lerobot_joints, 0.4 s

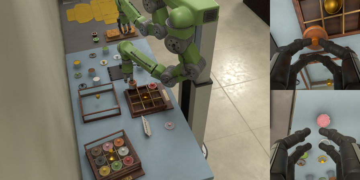R joints 69 -27 83 53 126 140 -53, 215 -556 158, 0 0 -100, -33 94 0, 15, tips 19 -16 147, 18 16 147, -18 15 147, -18 -15 147. L joints -46 -31 66 80 114 156 57, 308 -42 146, -1 0 -100, 23 97 0, 9, tips 19 12 145, 18 -12 146, -18 -3 142, -18 6 143. Torso joints 834. Base. Camera 531 1320 1408, -13 -70 -70, -97 25 -7
{"right_j1.pos": 69.4, "right_j2.pos": -27.5, "right_j3.pos": 83.2, "right_j4.pos": 53.0, "right_j5.pos": 126.2, "right_j6.pos": 139.7, "right_j7.pos": -52.7, "right_grip.pos": 12, "right_thumb_x.pos": 18.8, "right_thumb_y.pos": -15.6, "right_thumb_z.pos": 146.8, "right_index_x.pos": 18.4, "right_index_y.pos": 15.6, "right_index_z.pos": 146.9, "right_middle_x.pos": -18.4, "right_middle_y.pos": 15.5, "right_middle_z.pos": 146.8, "right_ring_x.pos": -18.4, "right_ring_y.pos": -15.5, "right_ring_z.pos": 146.8, "left_j1.pos": -46.2, "left_j2.pos": -30.9, "left_j3.pos": 66.0, "left_j4.pos": 80.2, "left_j5.pos": 113.5, "left_j6.pos": 155.6, "left_j7.pos": 56.6, "left_grip.pos": 7, "left_thumb_x.pos": 19.0, "left_thumb_y.pos": 12.1, "left_thumb_z.pos": 145.1, "left_index_x.pos": 18.4, "left_index_y.pos": -12.4, "left_index_z.pos": 145.5, "left_middle_x.pos": -18.4, "left_middle_y.pos": -3.3, "left_middle_z.pos": 142.1, "left_ring_x.pos": -18.4, "left_ring_y.pos": 5.9, "left_ring_z.pos": 142.6, "t1.pos": 834.4, "forward.pos": 0.0, "left.pos": 0.0, "turn_left.pos": 0.0}

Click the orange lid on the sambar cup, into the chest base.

{"right_j1.pos": 69.4, "right_j2.pos": -28.1, "right_j3.pos": 85.1, "right_j4.pos": 51.7, "right_j5.pos": 126.3, "right_j6.pos": 139.7, "right_j7.pos": -52.6, "right_grip.pos": 12, "right_thumb_x.pos": 18.8, "right_thumb_y.pos": -15.7, "right_thumb_z.pos": 146.9, "right_index_x.pos": 18.4, "right_index_y.pos": 15.5, "right_index_z.pos": 146.9, "right_middle_x.pos": -18.4, "right_middle_y.pos": 15.4, "right_middle_z.pos": 146.8, "right_ring_x.pos": -18.4, "right_ring_y.pos": -15.4, "right_ring_z.pos": 146.8, "left_j1.pos": -45.7, "left_j2.pos": -29.9, "left_j3.pos": 62.3, "left_j4.pos": 80.4, "left_j5.pos": 120.0, "left_j6.pos": 148.6, "left_j7.pos": 62.1, "left_grip.pos": 0, "left_thumb_x.pos": 18.8, "left_thumb_y.pos": -18.7, "left_thumb_z.pos": 126.1, "left_index_x.pos": 18.4, "left_index_y.pos": 31.6, "left_index_z.pos": 114.3, "left_middle_x.pos": -18.4, "left_middle_y.pos": 29.5, "left_middle_z.pos": 117.2, "left_ring_x.pos": -18.4, "left_ring_y.pos": -28.1, "left_ring_z.pos": 117.7, "t1.pos": 830.2, "forward.pos": -0.1, "left.pos": 0.1, "turn_left.pos": 0.0}
